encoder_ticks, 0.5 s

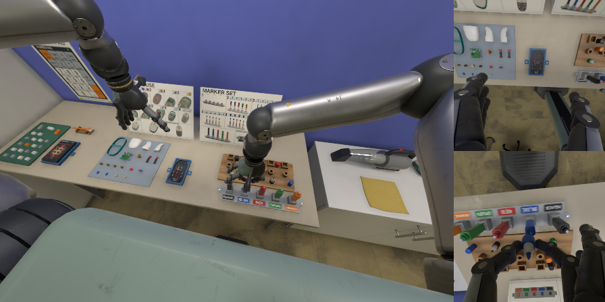R joints 103 11 -112 115 -67 3 102, 399 -13 152, 1 -1 -100, -2 100 -1, 18, tips 0 -20 145, 23 84 142, 0 16 147, -23 84 142. L joints 146 60 -138 116 -82 24 -133, 446 379 329, 0 0 -100, 0 -100 0, 126, tips 0 76 145, 23 -74 147, 0 -74 147, -23 -74 147. Torso joints 813. Base. Camera 126 18 710, 57 12 -81, 21 -98 0
3216,2170,770,3361,1281,2077,3203,18,0,-20,145,23,84,142,0,16,147,-23,84,142,3714,2728,478,3370,1110,2317,530,126,0,76,145,23,-74,147,0,-74,147,-23,-74,147,813,0,0,2048

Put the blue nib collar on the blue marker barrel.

3214,2161,758,3360,1297,2071,3197,2,0,-15,144,23,84,142,0,8,144,-23,84,142,3715,2729,478,3370,1110,2317,530,126,0,76,145,23,-74,147,0,-74,147,-23,-74,147,813,0,0,2048
